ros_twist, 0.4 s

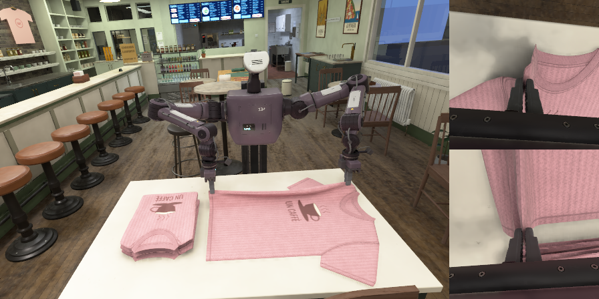R 407 -217 87, 6 1 -100, 100 6 6, 4. L 365 408 86, 7 1 -100, 100 7 7, 4. Base. Camera 1398 -60 752, -91 -8 -42, -5 100 -7

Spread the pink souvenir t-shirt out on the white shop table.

right_twist: {linear: {x: 0.025, y: 0.001, z: 0.026}, angular: {x: -0.01, y: -0.02, z: 0.00}}
right_gripper: {position: 0.002}
left_twist: {linear: {x: 0.024, y: 0.000, z: 0.023}, angular: {x: 0.01, y: -0.02, z: 0.00}}
left_gripper: {position: 0.003}
cmd_vel: {linear: {x: 0.000, y: 0.000}, angular: {z: 0.000}}
